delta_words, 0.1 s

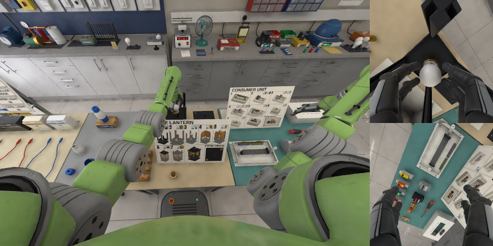R 586 477 321, 0 100 0, -55 0 84, 126, tips 18 -74 147, 18 74 147, -18 74 147, -18 -74 147. L -65 644 563, 0 100 0, 63 0 78, 44, tips 19 29 147, 18 -31 147, -18 -32 147, -18 30 147. Base. Head -2 56. Camera 794, 0 83 55, 100 0 0

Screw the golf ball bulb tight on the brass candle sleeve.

R right 0 tipaway 0i500500500m500500500r500500500 L left 1 near 1 ccw 12 close 1t500500500i500501500m500502500 B500500500
